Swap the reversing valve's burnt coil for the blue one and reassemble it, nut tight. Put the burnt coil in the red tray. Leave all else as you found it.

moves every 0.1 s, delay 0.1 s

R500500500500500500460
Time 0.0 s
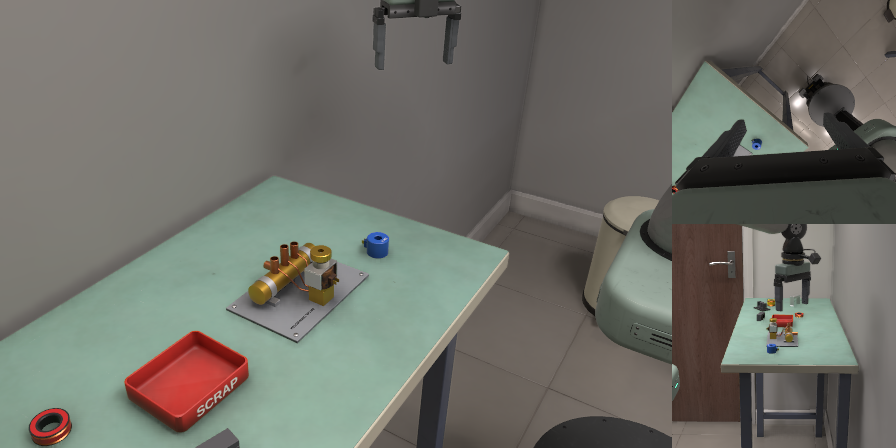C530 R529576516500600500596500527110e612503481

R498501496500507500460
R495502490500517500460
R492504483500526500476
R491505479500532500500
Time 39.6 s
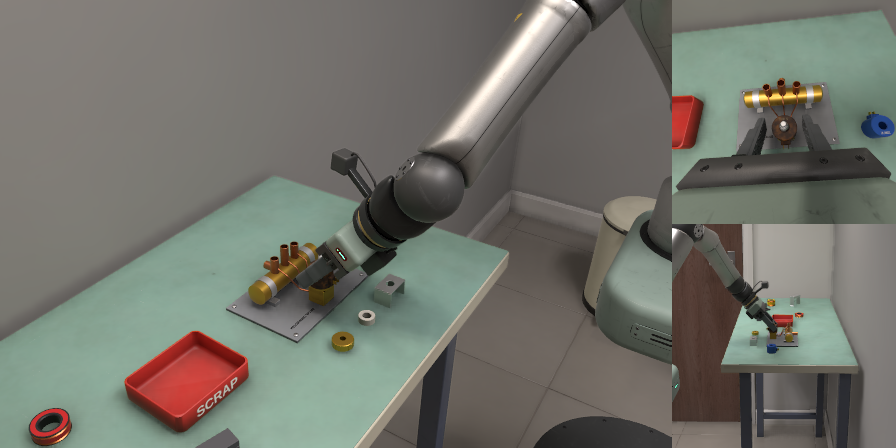C530 R490621431444574537555500583051e583521448

hold
R501500500500500500477
hold
hold
hold
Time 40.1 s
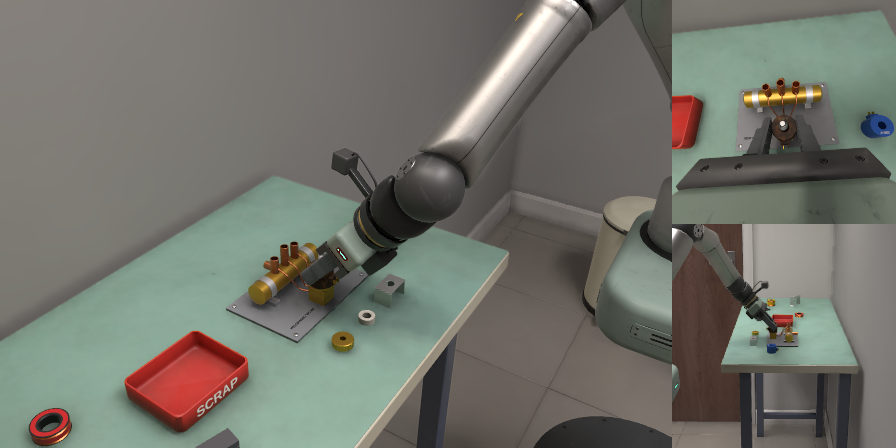C530 R491621431444574537555500583033e583521448

R500495500
R500486500500500500494
R500475500
R500467499
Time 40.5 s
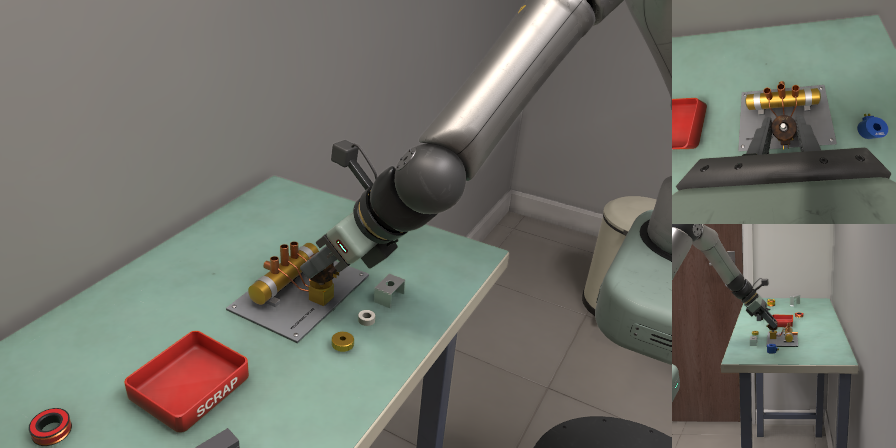C530 R491617431444574537555500583033e584520448

R496470495500498500500
R488483488500494500500
R478496478500490500500
R469504468500486500500
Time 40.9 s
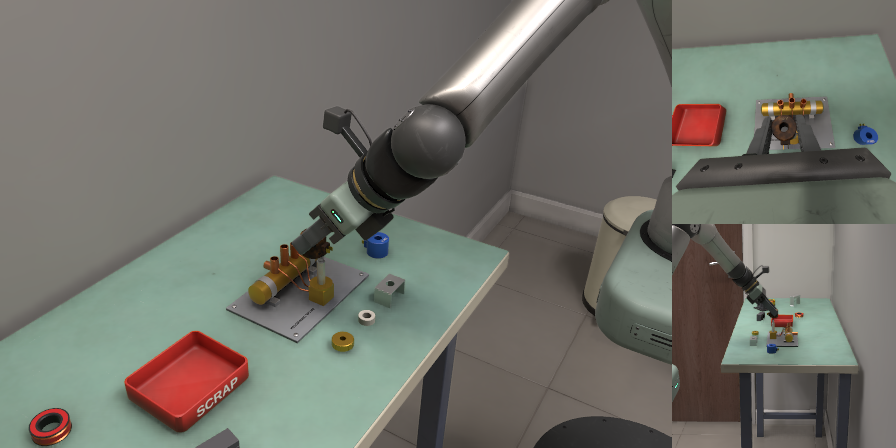C530 R487606427442575533550500587033e587517451

R464509461500483501500
R463512459500481501500
R463513459500481501500
R463514459500482500500
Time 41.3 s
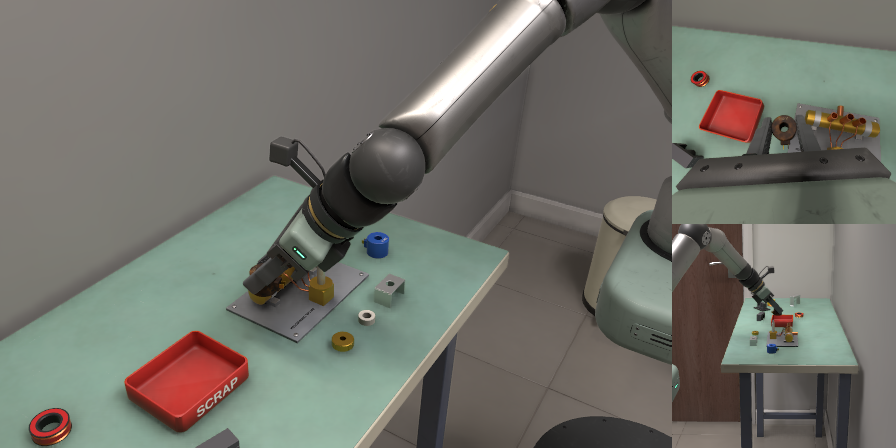C530 R471611410436575517526500597033e577526448

R464514460500482500500
R466513463499483501500
R473510470499486501500
R482507480500490501500
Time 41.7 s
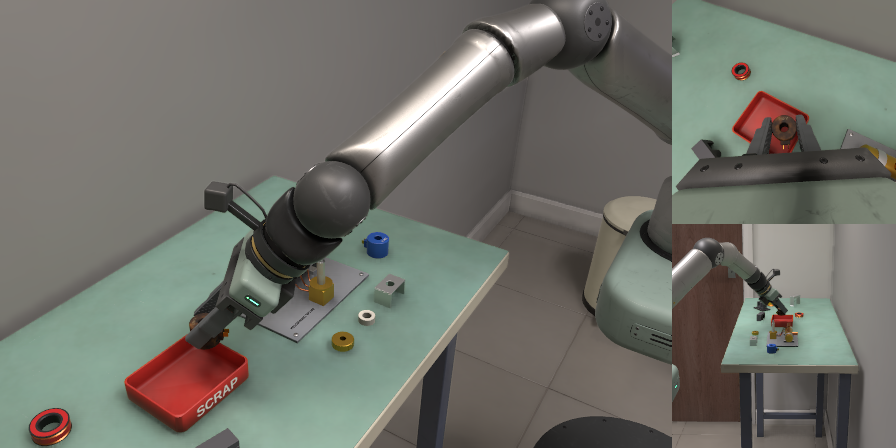C530 R456617393433575500500500600033e565542445

R490503488500494501500
hold
hold
hold
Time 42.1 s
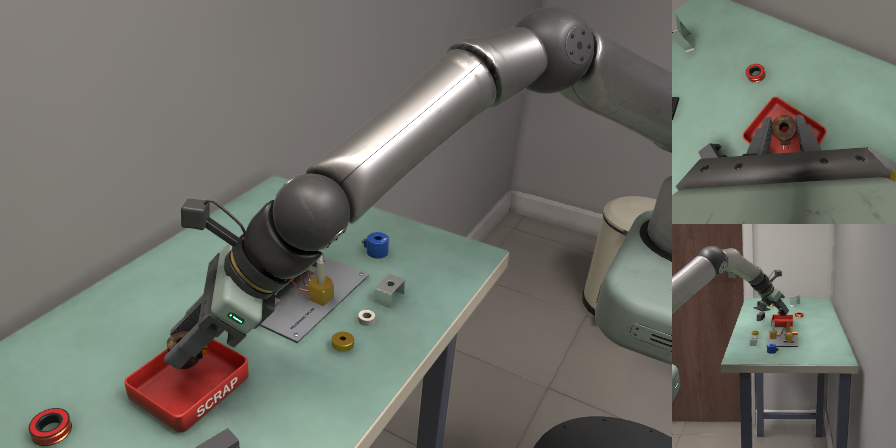C530 R452618389433574496493500600033e561549443

hold
R500505500
R500511500
R500518500
R500519500
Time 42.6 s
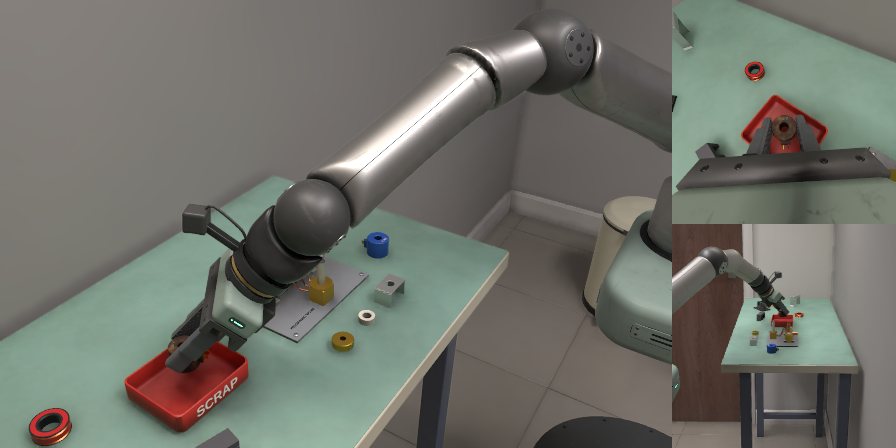C530 R452621389433574496493500600033e561549443

R500516500
R500511500
hold
R500501500
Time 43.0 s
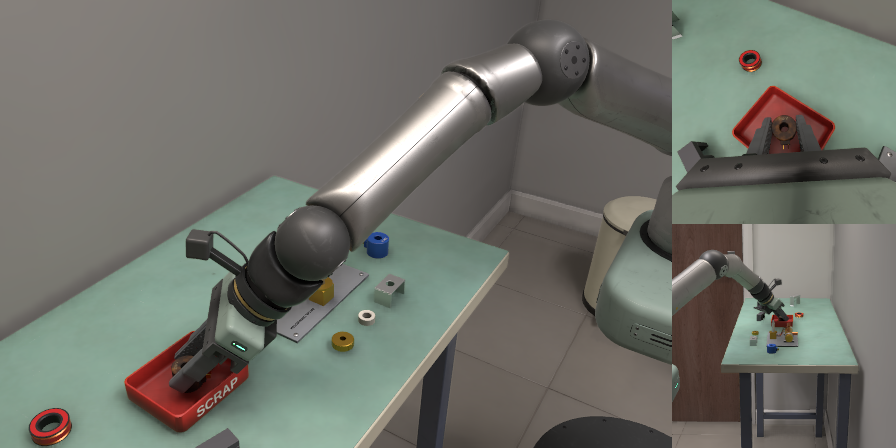C530 R452628389433574496493500600033e560552442

hold
hold
R500501500500500500514
hold
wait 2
